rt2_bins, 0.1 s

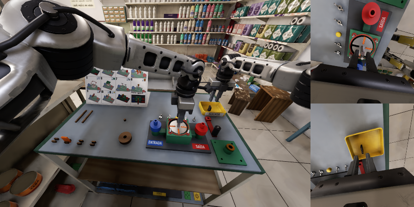R 588 -363 107, 0 0 -100, -14 -99 0, 22. L 427 -124 137, 1 0 -100, -99 13 -1, 21. Base. Head -3 38. Camera 126 -4 452, 79 -4 -62, -5 -100 0

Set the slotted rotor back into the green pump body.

0 128 128 128 128 128 128 204 128 128 128 128 128 128 191 128 128 128 128 128
